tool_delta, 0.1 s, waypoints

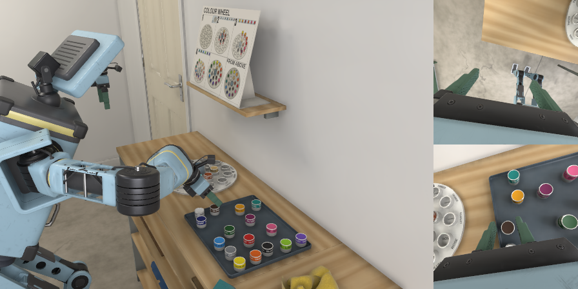R -31 658 1105, 54 80 25, 43 0 -90, 42. L -494 453 1580, 0 100 0, 44 0 -90, 110. Base. Camera 717, -1 39 92, 100 4 0

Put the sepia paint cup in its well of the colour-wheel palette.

R486500516500500500500 L500500500 B500500500
